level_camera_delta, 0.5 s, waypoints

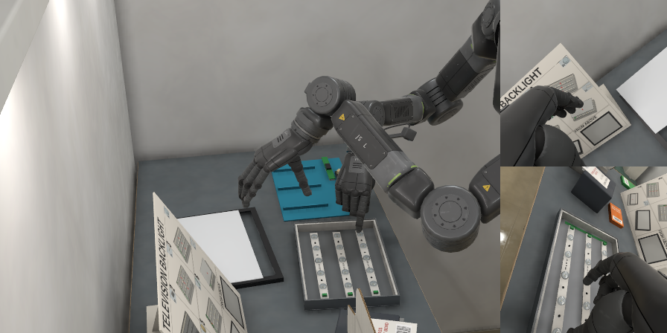R 199 952 1576, 0 100 1, -28 1 -96, 47, tips 15 4 127, 15 89 126, 7 44 74, -10 40 66, -21 39 59. L 11 774 1381, 0 100 0, 100 0 9, 96, tips 15 12 123, 21 -106 124, 4 -106 125, -13 -107 122, -28 -104 102. Base. Camera 1827, -2 46 89, 100 5 0

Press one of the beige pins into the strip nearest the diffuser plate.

R494499622498564502477t500513498i500477500m500500499r500500499l500501500 L500500500 B500500500
